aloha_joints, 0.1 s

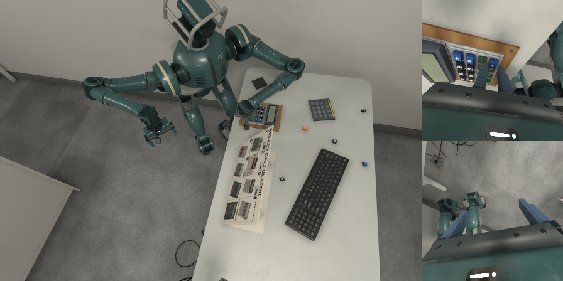R joints 26 113 -14 133 -66 85 -146, 277 -365 186, 0 0 -100, 0 -100 0, 110. L joints 86 24 -99 111 98 -97 -136, 313 94 37, -27 26 -93, -70 -72 1, 21. Torso joints 263. Base. Camera 895 -316 1134, -45 13 -88, 49 87 -12
[1.507, 0.417, -1.727, 1.943, 1.717, -1.695, -2.376, 0.19, 0.446, 1.968, -0.250, 2.317, -1.159, 1.487, -2.549, 1.00, 0.263, 0.000, 0.000, 0.000]

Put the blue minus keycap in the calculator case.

[1.552, 0.491, -1.684, 1.987, 1.768, -1.721, -2.335, 0.29, 0.444, 1.968, -0.247, 2.318, -1.158, 1.488, -2.547, 1.00, 0.263, 0.000, 0.000, 0.000]
